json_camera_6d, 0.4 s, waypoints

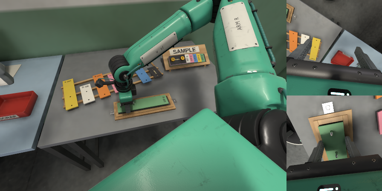R -74 44 582, 0 64 77, -21 -75 63, 54. L -354 -13 260, 0 64 77, -83 43 -36, 110. Base. Camera 512, 0 -64 -77
{"right": {"position": [-0.074, 0.044, 0.582], "rotation": [-0.978, 0.159, -0.132, -0.207, -0.751, 0.627], "gripper": 0.054}, "left": {"position": [-0.354, -0.013, 0.260], "rotation": [0.559, 0.639, -0.528, -0.829, 0.429, -0.358], "gripper": 0.110}, "base": [0.000, 0.000, 0.000]}

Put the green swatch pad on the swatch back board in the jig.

{"right": {"position": [-0.074, 0.049, 0.588], "rotation": [-0.978, 0.160, -0.132, -0.207, -0.751, 0.627], "gripper": 0.044}, "left": {"position": [-0.354, -0.013, 0.260], "rotation": [0.559, 0.640, -0.527, -0.829, 0.429, -0.358], "gripper": 0.110}, "base": [0.000, 0.000, 0.000]}
